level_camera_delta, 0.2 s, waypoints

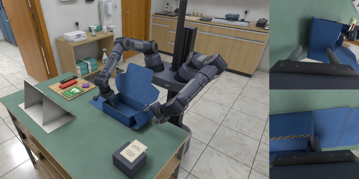R -154 751 1009, 21 95 24, -76 0 65, 3. L 93 693 813, -48 71 51, -59 -69 41, 80. Base. Camera 770, 0 53 85, 100 0 0

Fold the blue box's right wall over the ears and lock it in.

R503509504503500498499 L503512496501499503501 B500500500
